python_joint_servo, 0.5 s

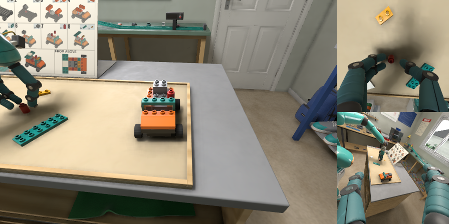R joints 11 56 52 139 124 -74 53, 290 -242 407, 45 86 -23, 84 -33 43, 126, tips 0 -75 146, 12 74 147, -12 74 147. L joints 86 75 -95 89 -83 64 -58, 488 381 40, 0 1 -100, 3 -100 -1, 29, tips 0 24 145, 12 -23 146, -12 -23 146. Torso joints 472. Base. Head 5 35. Camera 195 8 239, 81 7 -58, 9 -100 0
right.servo_j([0.188, 0.982, 0.916, 2.418, 2.158, -1.286, 0.917])
right.gripper.move(0.126)
right.move_thumb(0.000, -0.075, 0.146)
right.move_index(0.012, 0.074, 0.147)
right.move_middle(-0.012, 0.074, 0.147)
left.servo_j([1.503, 1.310, -1.659, 1.554, -1.446, 1.115, -1.009])
left.gripper.move(0.029)
left.move_thumb(0.000, 0.024, 0.145)
left.move_index(0.012, -0.023, 0.146)
left.move_middle(-0.012, -0.023, 0.146)
torso.move(0.472)
base.move(0.000, 0.000, 0.000)
head.move(0.090, 0.619)

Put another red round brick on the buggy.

left.servo_j([1.487, 1.300, -1.661, 1.545, -1.451, 1.098, -1.008])
left.gripper.move(0.025)
left.move_thumb(0.000, 0.021, 0.145)
left.move_index(0.012, -0.019, 0.146)
left.move_middle(-0.012, -0.020, 0.146)
